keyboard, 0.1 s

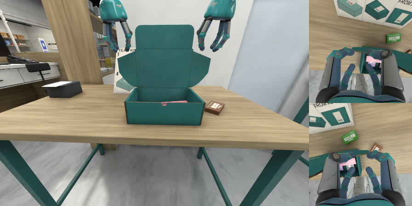R 195 -35 428, -4 96 28, 54 25 -80, 44, tips 0 -29 123, 29 0 123, 0 28 123, -29 0 123. L -124 -34 438, 6 96 28, 60 -26 75, 44, tips 0 29 123, 28 0 123, 0 -28 123, -29 0 123. Base. Head -4 24. Camera 212, 0 41 91, 100 0 0

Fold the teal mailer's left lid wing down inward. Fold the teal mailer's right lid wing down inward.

R> f6 w3 x8 thumb 0 3 0 index -2 0 0 middle 0 -3 0 ring 2 0 0 L> f6 w3 x8 thumb 0 -3 0 index -3 0 0 middle 0 3 0 ring 3 0 0
